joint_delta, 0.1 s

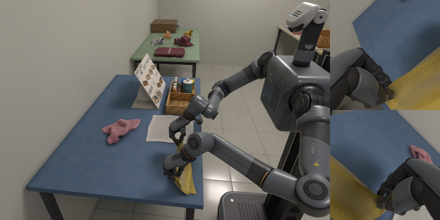R joints 44 24 -61 106 21 -89 70, 527 49 90, -10 0 -99, 99 8 -10, 1, tips 16 37 125, 24 56 126, 6 54 125, -14 43 56. L joints 13 66 -30 123 40 -66 47, 530 268 86, -9 0 -100, -99 7 9, 0, tips 17 -35 124, 24 -52 125, 6 -52 125, -14 -42 56. Torso joints 660. Base. Camera 500 901 789, 9 -85 -52, -99 -11 -1

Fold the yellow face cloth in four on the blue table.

R505495503466508523487499t504532486i499482493m500485492r500500500 L526478481466500499488499t503471487i499516493m500513493r500500500
